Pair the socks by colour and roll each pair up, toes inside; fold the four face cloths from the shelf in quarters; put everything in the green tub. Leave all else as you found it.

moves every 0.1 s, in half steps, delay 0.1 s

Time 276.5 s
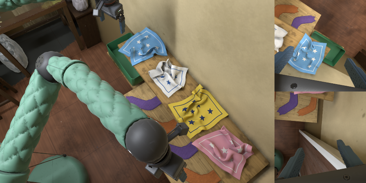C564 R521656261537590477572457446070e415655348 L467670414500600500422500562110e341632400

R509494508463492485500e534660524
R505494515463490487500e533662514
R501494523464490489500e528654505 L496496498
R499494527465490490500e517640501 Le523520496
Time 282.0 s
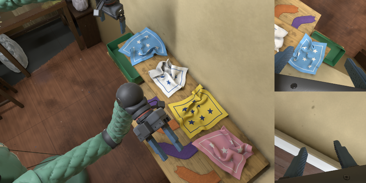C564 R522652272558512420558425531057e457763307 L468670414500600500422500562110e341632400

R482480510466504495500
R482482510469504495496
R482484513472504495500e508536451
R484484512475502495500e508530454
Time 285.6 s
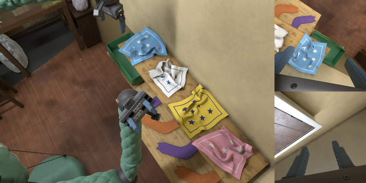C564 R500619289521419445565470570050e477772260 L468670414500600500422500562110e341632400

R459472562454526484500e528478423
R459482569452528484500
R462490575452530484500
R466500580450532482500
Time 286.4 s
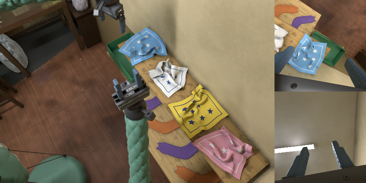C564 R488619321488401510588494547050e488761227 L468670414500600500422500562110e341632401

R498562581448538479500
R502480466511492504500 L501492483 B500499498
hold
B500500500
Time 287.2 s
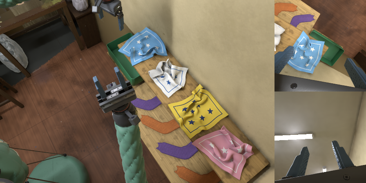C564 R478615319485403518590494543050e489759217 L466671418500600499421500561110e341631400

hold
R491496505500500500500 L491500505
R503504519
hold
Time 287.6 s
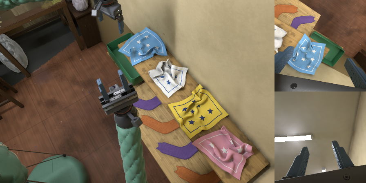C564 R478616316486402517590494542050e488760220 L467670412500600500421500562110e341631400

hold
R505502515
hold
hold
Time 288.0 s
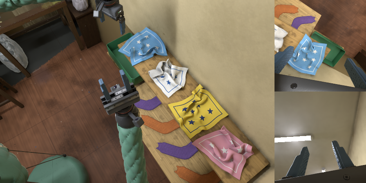C564 R480616317486402517590495542050e488760221 L468671413500600500421500562110e341632401

L493496501 B500500500
R497498503
hold
hold
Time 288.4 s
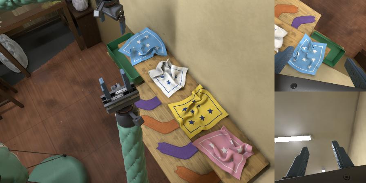C564 R479616318486402517590495543050e488760222 L468671414500600500421500562110e341632401

hold
R494496500
L496498498
hold
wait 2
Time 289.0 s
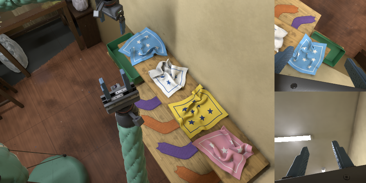C564 R479616318486402517590494542050e488760222 L468671414500600500421500562110e341632401

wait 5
Re498506507
Re486528530
Re475546553
Re471550562
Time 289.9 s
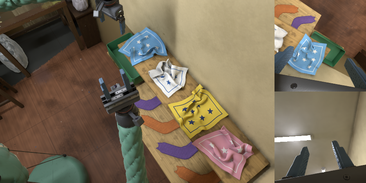C564 R479616318486403517590494542050e485766229 L468671414500600500421500562110e341632401

Re472546559
Re472540556
Re474532549
Re475528545
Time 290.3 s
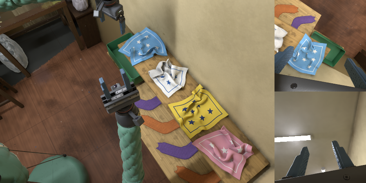C564 R479616318486403517590495542050e479775241 L468671414500600500421500562110e341632401

Re476526542
Re477522538
Re479520537
Re479518537
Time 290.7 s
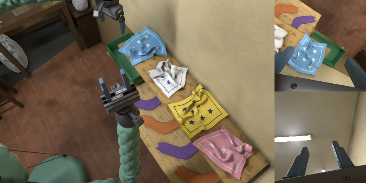C564 R479616318486403517590495542050e475778249 L468671414500600500421500562110e341632401

Re485512526
hold
hold
R496496498
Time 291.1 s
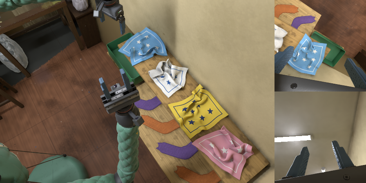C564 R479616318486402517590495543050e472781254 L468671414500600500421500562110e341632401

R497498503498502501500
R502498509497502503500
R507500518491504505500
R512504524488506508500
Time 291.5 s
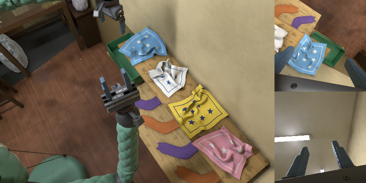C564 R481616320488403520591498541050e472781254 L468671414500600500421500562110e341632401

R519508528485508510500
R523510533482510513500
R526514539478512514500
R528520542476514515500
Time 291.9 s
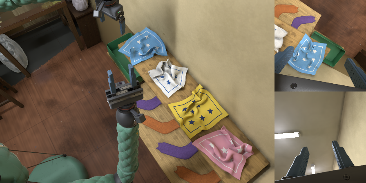C564 R485619326497405531593509535050e472782254 L468671414500600500421500562110e341632401

R532524543475514517500
R534528545473514515500
R534534545472514516500
R534538542472514516500
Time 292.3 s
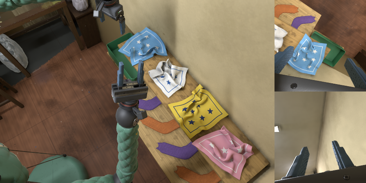C564 R494626336513414550594527521050e471784253 L468671414500600500421500562110e341632401

R530540538472514514500
R529542536472514514500
R526542530474512512500e506498476
R522540529475512511500e508496472
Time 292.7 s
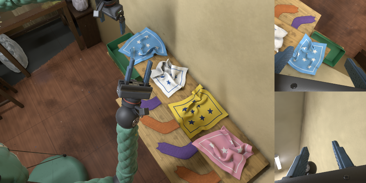C564 R500635343526426562592538507050e470784251 L468671414500600500421500562110e341632401

R521542524477512510500e506498474
R517544523478510508500e502502477
R515550521475510508500
R513550521475510508500
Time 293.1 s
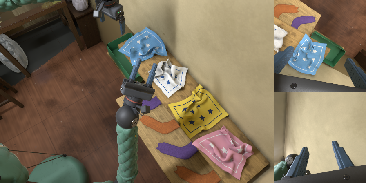C564 R505644348535439571590544493050e471784246 L468671414500600500421500562110e341632401

R506532513485508505500
R501510504
hold
hold
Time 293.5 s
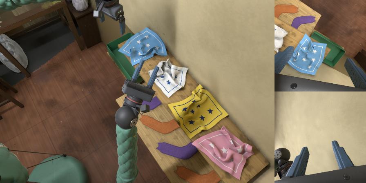C564 R507651351540446574588545485050e471785243 L468671414500600500421500562110e341632401

R501524507487504503500
R507552515476510505500
R512570516470512505500
R509574516470512505500
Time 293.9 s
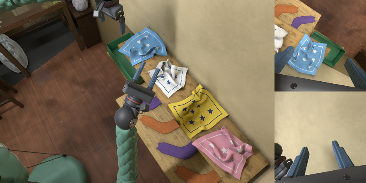C564 R509658353545456578586545476050e472784239 L468671414500600500421500562110e341632401

R505576515470512505500
R502580511470510505500e506496461
R499582508468510506500e508492454
R500584506467510505500e509490455
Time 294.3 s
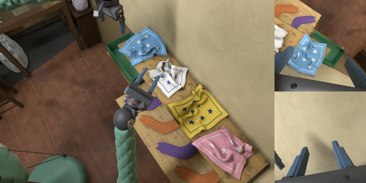C564 R511676355553475581582541460050e473784231 L468671414500600500421500562110e341632401

R497582503467508505500e507490459
R494586500467506505500
R490584498467504505500
R487576498470504505500
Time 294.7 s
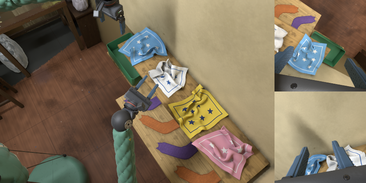C564 R511696356558499581578531445050e474782219 L468671414500600500421500562110e341632401

R490548498480502501500
R494514500493500501500
hold
R497494500
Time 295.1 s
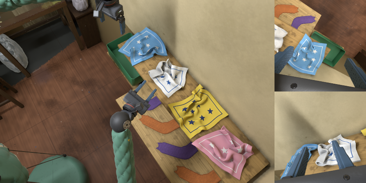C564 R510703356559507581577527442050e475781216 L468671414500600500421500562110e341632401

hold
Re486520523
Re471540543
Re460552555
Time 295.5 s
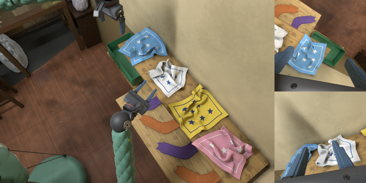C564 R510703355559507581577527442050e474782217 L468671414500600500421500562110e341632401

Re457552561
Re457548561
Re454546563
Re453544565
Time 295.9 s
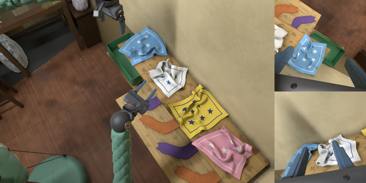C564 R510703356558507581577527442050e466792228 L468671414500600500421500562110e341632401

Re453540565
Re451536566
Re453534567
Re449530570
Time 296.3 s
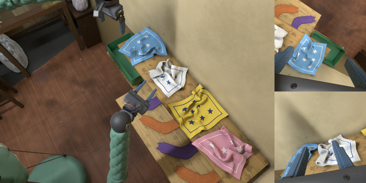C564 R510703356558507581577527442050e454802244 L468671414500600500421500562110e341632401

Re448528571
Re449522570
Re448520571
Re446516573
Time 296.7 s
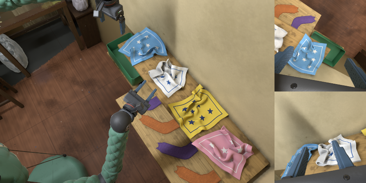C564 R510703356558507581577527442050e446806254 L468671414500600500421500562110e341632401

Re446512573
Re448510571
Re462506551
hold
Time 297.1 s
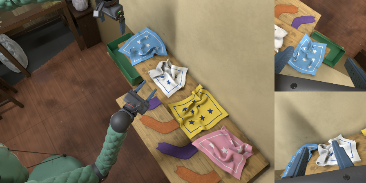C564 R510703356559507581577527442050e433809271 L467671414500600500421500562110e341632401

hold
hold
B500500494
B500500480
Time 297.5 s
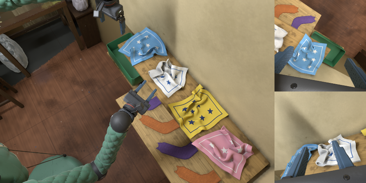C564 R510703354559507580576527441050e433809270 L468671413500600500422500562110e342632401

B500500462
B500500448
B500500439
B500500433
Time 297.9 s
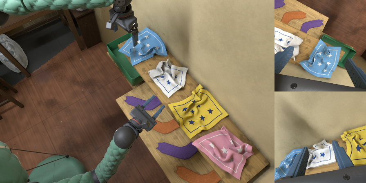C564 R521703331568507573569527433050e434809259 L486671394500600500429500571110e356632397

B500500437
B500500443
B500500459
B500500476
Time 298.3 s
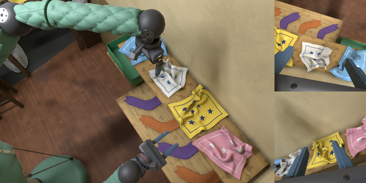C564 R531703292580507560557528422050e433809236 L508671360500600500443499582110e381632386

hold
hold
hold
hold
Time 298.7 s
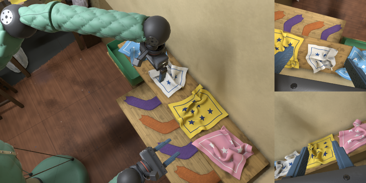C564 R532703287581507558554527421050e433809231 L510671356500600500445500583110e386632384

hold
hold
hold
hold
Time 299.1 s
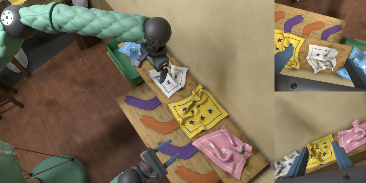C564 R532703286581507558554527421050e433809231 L511671355500600500445500583110e387632383

R493502501497500500500 L486500502500500500496
R489510496492500499500 L476502500502500499491
R482520494484500500500 L462506499502500496500
R478528493479500503500 L448508498502498496496
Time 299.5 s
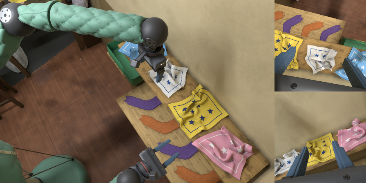C564 R531705287581509558554524420050e432810230 L508672356500600501445500583101e385632385

R474538491474500504500 L433514499503498495500e463496540
R471542491474498504500 L428518499503498495496e456494544
R472546492473498505500 L423520500503498495500e454498545
R476548494474498507500 L421522500503498495496e450500546
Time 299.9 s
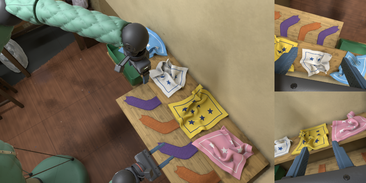C564 R526714285581521555554511417050e432811221 L494676355504600503444500583093e373628395

R480548499477498507500 L420526503503498495500
R484544500480498507500 L423526503503498495495
R489542502484498509500 L429530503503498495500
R493542504486496512500 L439532505503498495496
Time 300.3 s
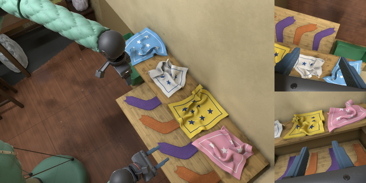C564 R523725284578535552555499417050e431812211 L477683356510599507442500582084e357626407

R495542507488496510500 L454530508e477510522
R495542507488496510500 L465532509502500499497
R497546508489496512500 L477534510502500499500
R498546510489496512500 L485540513502500499497
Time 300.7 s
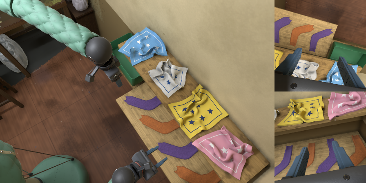C564 R522735285573546550558497419050e430813208 L470690357512599508442500581077e351628412

R496548511489498512500 L491548513
R496548511489498512500 L492554512e510530515
R499548511489496512500 L491562513499500498500e510530515
R499550511488496513497e498502504 L491568513500500497495
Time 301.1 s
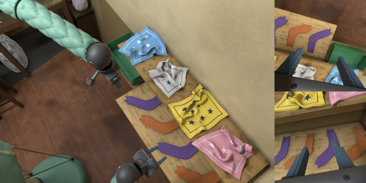C564 R523746288568556548560496420050e429813206 L468702360512599508442500581074e351632415

R498550510489496512500 L492574512
R499552511491496513500 L492580512502502499497
R500550513491496513500 L495582512e520544514
R500550513489496515500 L495588512500500500497e522546513
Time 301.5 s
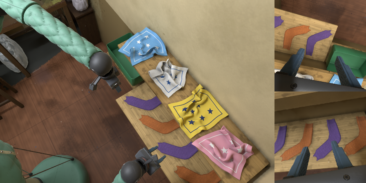C564 R523756290561564546562496422047e428814206 L468717362513599509442500582066e352637418

R500550513489498512500 L495588512e523548512
R500550513489498512500 L494594511502502499497e523554512
R500546513492496512500 L495590510e525554510
R502544511492496512500 L495592510499502498497e525554510
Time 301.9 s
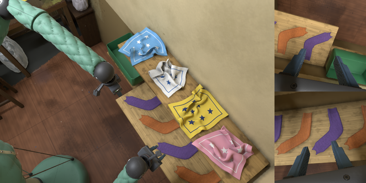C564 R524769293553574541565496424047e428814207 L467740365514599510443500582060e355648422

R502542511492498512500 L496590511e525552508
R502542511492498512500 L496590511502500499497
R501540510492496509500 L495590510
R501538510492496509500 L497582508e527554503
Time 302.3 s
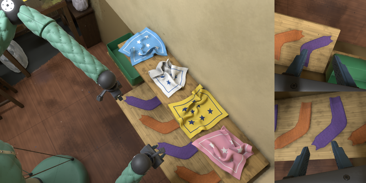C564 R525778295546580538566497425047e428814208 L467757367514599510443500582054e358655423

R501536510494498511500 L497582508500502500500e525552502
R501532510495498510500 L498576507500502500495e523550502
R499530508495498507500 L498572507e526552499
R501528507495498507500 L497568505500500497497e521550500
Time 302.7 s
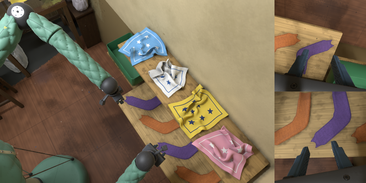C564 R525786297540585536568499427047e429814209 L467774369514599509444500583049e361664424

R501522507495498507500 L498554507e520544499
R500520506497500505500 L497550505500502500497e517540498
R500514506498500504500 L498540504
R500512503498500504497 L496534501500500500497
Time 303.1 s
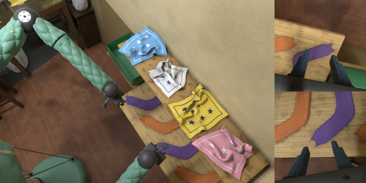C564 R526791299536587533569500427047e429813210 L467787370514599509445500583043e364671424

R500504503 L498520501
R498502501498500501500 L498512501
hold
L497500500
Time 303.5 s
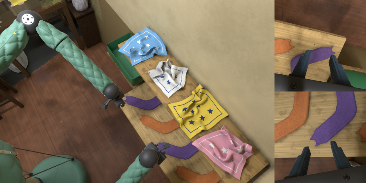C564 R526793299534588532569500427044e429813210 L467791370514599509444500583040e365674424

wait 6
R499498498 L496494498
hold
R499496498
hold
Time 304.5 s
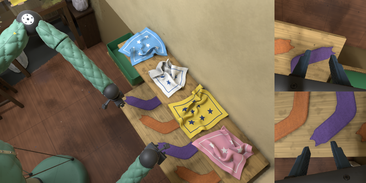C564 R526793299534588532569500427044e429813210 L467791370514598509444500583040e365675424

hold
L500500503500498500500
L504506505502494499497
L511514509502488499500
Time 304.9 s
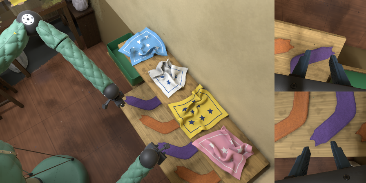C564 R527793299534588532569500427044e429813210 L467792371514598510444500583040e365675424

L515520514502482499500
L521526519502476499500e529528485
L525528523502474499500e532530483
L529534525502470499500e534538481
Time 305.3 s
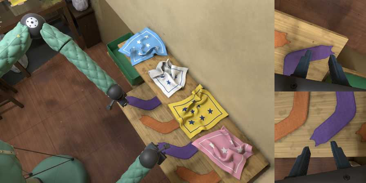C564 R527793299534588532569500427044e429813210 L473797374513598513431500572037e370678421

L529540525502468499497e537546479
L531538526502468499500e534542478
L531538526502468499500e536548477
L529540525500470497500e537550476
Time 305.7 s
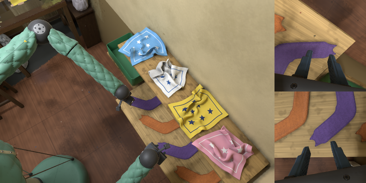C564 R527793299534588532569500427044e429813210 L479805379510598516417499556034e375684419

L527538525502472496497
L523534520503476497500
L519532518502480499500
L515528514500484500500
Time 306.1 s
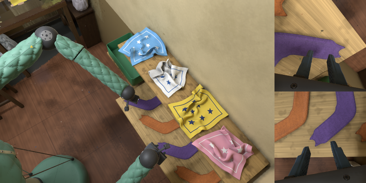C564 R527793299534588532569500427044e429813210 L485815384508598519407500538031e381692414

L511522509502490499500
L504518505
L500514503
L500512503
